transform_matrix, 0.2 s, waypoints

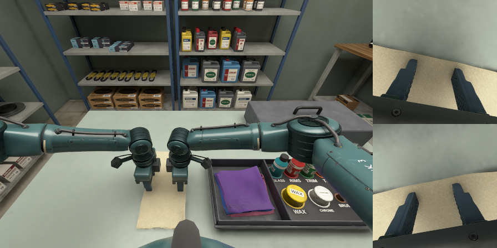R 427 21 14, 1 1 -100, -100 0 -1, 50. L 428 132 15, 0 0 -100, 100 -1 0, 50. Base. Head 0 40. Camera 114 0 546, 77 0 -64, 0 -100 0
right matrix: 0.001 -1.000 0.007 0.427 -1.000 -0.001 0.013 0.021 -0.013 -0.007 -1.000 0.014; gripper: 0.050
left matrix: 0.006 1.000 0.005 0.428 1.000 -0.006 0.004 0.132 0.004 0.005 -1.000 0.015; gripper: 0.050
base: 0.000 0.000 0.000
head: 0.000 0.697

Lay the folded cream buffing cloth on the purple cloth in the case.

right matrix: 0.001 -1.000 0.006 0.427 -1.000 -0.001 0.013 0.021 -0.013 -0.006 -1.000 0.012
left matrix: 0.006 1.000 0.004 0.428 1.000 -0.006 0.004 0.132 0.004 0.004 -1.000 0.012
head: 0.000 0.698
